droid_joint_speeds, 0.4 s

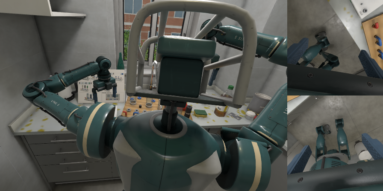R joints 154 27 -112 94 -34 100 -120, 336 -106 459, 0 0 -100, 0 -100 0, 110. L joints 115 77 -91 118 105 -108 103, 349 347 269, 0 2 -100, 86 -51 -1, 110. Torso joints 392. Base. Camera -259 21 686, 85 15 -50, 21 -98 7

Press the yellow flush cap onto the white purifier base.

[0.01, 0.00, 0.00, 0.01, 0.00, 0.00, 0.01, 0.00, 0.00, 0.01, 0.00, 0.01, 0.00, 0.00, 0.00, 0.00, 0.000, 0.238, -0.149, -0.035]
